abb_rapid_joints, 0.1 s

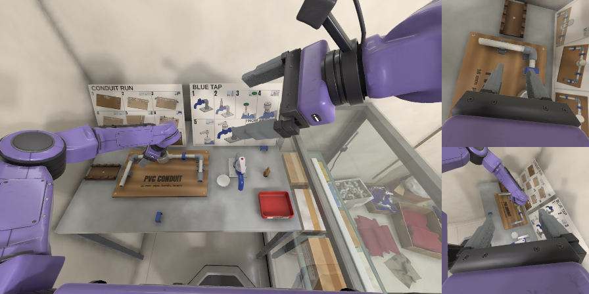R joints 143 61 83 128 111 59 -32, 371 -37 495, 37 73 -58, 92 -17 37, 94. L joints 96 33 55 81 37 111 107, 556 340 69, -1 65 -76, 100 2 1, 49. Torso joints 828. Base. Camera 127 2 677, 64 2 -77, 2 -100 0
T_ROB_R: MoveAbsJ [143.1,60.7,82.8,127.9,110.9,58.8,-32.3], vmax, fine, tool0;
T_ROB_R: g_MoveTo 94.0;
T_ROB_L: MoveAbsJ [95.8,33.0,55.1,81.0,37.3,110.5,106.5], vmax, fine, tool0;
T_ROB_L: g_MoveTo 49.0;
Set_torso [828.5];
Set_base [0.0,0.0,0.0];

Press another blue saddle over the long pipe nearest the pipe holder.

T_ROB_L: MoveAbsJ [99.3,32.4,51.4,98.9,33.5,120.7,117.3], vmax, fine, tool0;
